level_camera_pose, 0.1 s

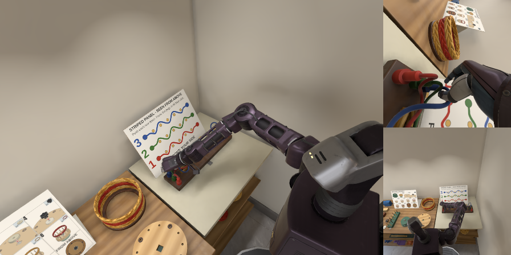R -182 821 597, -33 82 46, -89 -11 -43, 11, tips 13 22 105, 13 56 105, 6 37 63, -8 34 55, -18 33 50. Base. Camera 908, -5 68 73, 100 8 0
R455705399467582546411489457011t500500500i500500500m500500500r500500500l500500500 B500500500

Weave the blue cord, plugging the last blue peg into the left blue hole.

R455705399484594531402489483010l500500499
